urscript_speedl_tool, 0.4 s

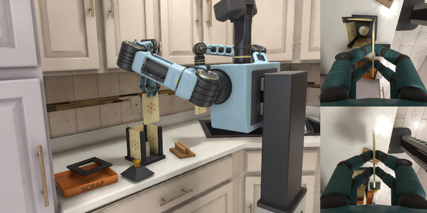R 216 154 1391, 1 100 -2, 70 -2 -72, 0, tips 19 -5 130, 19 7 130, -19 7 130, -19 -5 130. L -51 143 1201, -1 100 1, 71 1 -71, 0, tips 18 6 130, 19 -7 130, -19 -7 130, -19 5 130. Base. Camera 483, -1 17 99, 100 4 0

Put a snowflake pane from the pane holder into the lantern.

speedl(in_tool([0.000, 0.000, 0.000, 0.00, 0.00, 0.00]), a=5) # right
rq_move(255) # right
set_thumb([0.000, 0.000, 0.000]) # right
set_index([0.000, 0.000, 0.000]) # right
set_middle([0.000, 0.000, 0.000]) # right
set_ring([0.000, 0.000, 0.000]) # right
speedl(in_tool([0.000, 0.000, 0.016, 0.01, 0.01, 0.02]), a=5) # left
rq_move(255) # left
set_thumb([0.000, 0.000, 0.000]) # left
set_index([0.000, 0.000, 0.000]) # left
set_middle([0.000, 0.000, 0.000]) # left
set_ring([0.000, 0.000, 0.000]) # left
set_base([0.000, 0.000, 0.000])
